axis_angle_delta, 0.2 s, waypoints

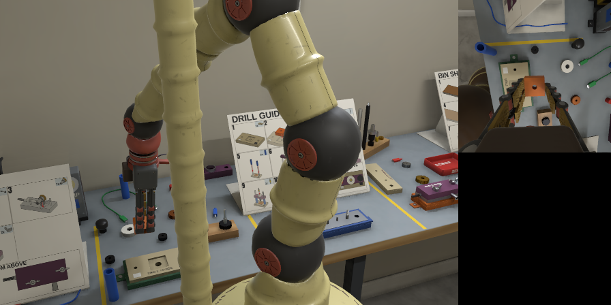R 415 186 131, 16 7 -98, 98 -12 15, 43. Base. Camera -531 336 765, 83 -34 -44, -39 -92 -3

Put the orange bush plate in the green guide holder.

position: -4.6 -1.6 -4.8; rotation: -0.42 0.89 0.19 10.5; gripper: 3.3
base: 0.0 0.1 0.0
